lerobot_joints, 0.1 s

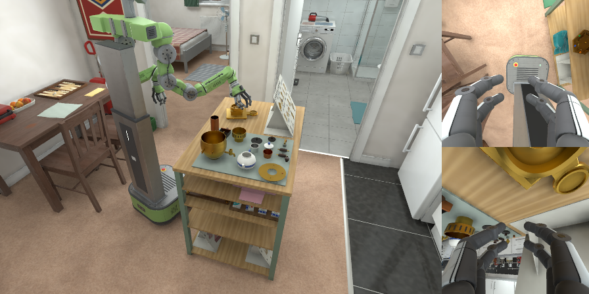R joints 26 -4 43 72 101 116 115, 433 -551 987, -10 -66 -74, 99 -15 0, 30, tips 18 -23 147, 18 22 147, -18 22 147, -18 -22 147. L joints -22 -56 44 116 132 132 -116, 236 133 895, 0 0 -100, 0 -100 0, 40, tips 18 28 146, 18 -28 146, -18 -28 146, -18 28 146. Torso joints 786. Base. Camera -925 -1422 1794, 63 51 -58, 62 -78 -2
{"right_j1.pos": 26.0, "right_j2.pos": -3.8, "right_j3.pos": 43.3, "right_j4.pos": 71.7, "right_j5.pos": 101.2, "right_j6.pos": 116.3, "right_j7.pos": 114.6, "right_grip.pos": 24, "right_thumb_x.pos": 18.4, "right_thumb_y.pos": -23.2, "right_thumb_z.pos": 146.5, "right_index_x.pos": 18.4, "right_index_y.pos": 22.4, "right_index_z.pos": 146.6, "right_middle_x.pos": -18.4, "right_middle_y.pos": 22.5, "right_middle_z.pos": 146.5, "right_ring_x.pos": -18.4, "right_ring_y.pos": -22.4, "right_ring_z.pos": 146.5, "left_j1.pos": -21.7, "left_j2.pos": -55.5, "left_j3.pos": 44.1, "left_j4.pos": 115.8, "left_j5.pos": 132.0, "left_j6.pos": 131.6, "left_j7.pos": -116.3, "left_grip.pos": 32, "left_thumb_x.pos": 18.4, "left_thumb_y.pos": 28.3, "left_thumb_z.pos": 146.4, "left_index_x.pos": 18.4, "left_index_y.pos": -27.8, "left_index_z.pos": 146.3, "left_middle_x.pos": -18.4, "left_middle_y.pos": -27.8, "left_middle_z.pos": 146.3, "left_ring_x.pos": -18.4, "left_ring_y.pos": 27.8, "left_ring_z.pos": 146.3, "t1.pos": 785.9, "forward.pos": 0.0, "left.pos": 0.0, "turn_left.pos": 0.0}

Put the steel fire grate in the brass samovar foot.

{"right_j1.pos": 25.2, "right_j2.pos": -3.7, "right_j3.pos": 43.4, "right_j4.pos": 71.5, "right_j5.pos": 100.3, "right_j6.pos": 116.9, "right_j7.pos": 114.7, "right_grip.pos": 24, "right_thumb_x.pos": 18.4, "right_thumb_y.pos": -22.6, "right_thumb_z.pos": 147.3, "right_index_x.pos": 18.4, "right_index_y.pos": 23.5, "right_index_z.pos": 147.0, "right_middle_x.pos": -18.4, "right_middle_y.pos": 23.5, "right_middle_z.pos": 147.0, "right_ring_x.pos": -18.4, "right_ring_y.pos": -23.4, "right_ring_z.pos": 147.0, "left_j1.pos": -19.7, "left_j2.pos": -55.4, "left_j3.pos": 44.2, "left_j4.pos": 115.4, "left_j5.pos": 132.5, "left_j6.pos": 131.3, "left_j7.pos": -118.0, "left_grip.pos": 32, "left_thumb_x.pos": 18.4, "left_thumb_y.pos": 28.0, "left_thumb_z.pos": 146.3, "left_index_x.pos": 18.4, "left_index_y.pos": -27.5, "left_index_z.pos": 146.3, "left_middle_x.pos": -18.4, "left_middle_y.pos": -27.5, "left_middle_z.pos": 146.3, "left_ring_x.pos": -18.4, "left_ring_y.pos": 27.5, "left_ring_z.pos": 146.3, "t1.pos": 785.9, "forward.pos": 19.6, "left.pos": 21.2, "turn_left.pos": -2.8}
